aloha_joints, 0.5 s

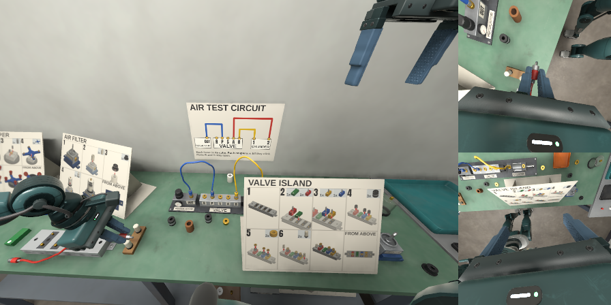R joints -11 139 39 86 -41 108 -154, 366 -311 1400, 0 0 -100, 0 -100 0, 110. L joints 89 76 -100 124 -88 64 -50, 377 252 1014, 10 -31 -95, -99 9 -13, 14. Torso joints 489. Base. Camera 117 -11 1436, 83 -11 -55, -13 -99 0
[1.562, 1.322, -1.751, 2.163, -1.537, 1.115, -0.872, 0.12, -0.185, 2.423, 0.678, 1.496, -0.711, 1.893, -2.681, 1.00, 0.489, 0.000, 0.000, 0.000]

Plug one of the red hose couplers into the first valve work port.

[1.846, 1.320, -1.609, 2.241, -1.567, 1.532, -0.927, 0.00, -0.185, 2.424, 0.678, 1.495, -0.711, 1.894, -2.681, 1.00, 0.489, 0.000, 0.000, 0.000]
